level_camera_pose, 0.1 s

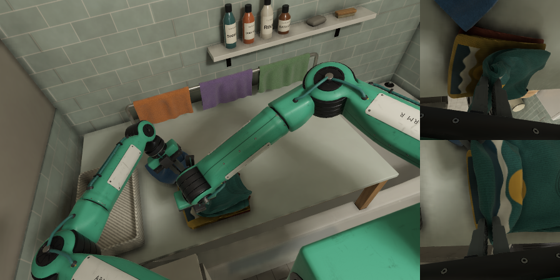R -137 692 361, -18 95 27, 93 7 36, 8. L -185 692 478, 47 87 -15, 83 -37 42, 7. Base. Camera 820, -10 74 67, 99 13 0
R466673340482595527593507536008 L454673369547587485583463542007 B500500500

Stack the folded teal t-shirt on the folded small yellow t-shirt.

R463679339481594527593508536008 L451679368549586487582461543004
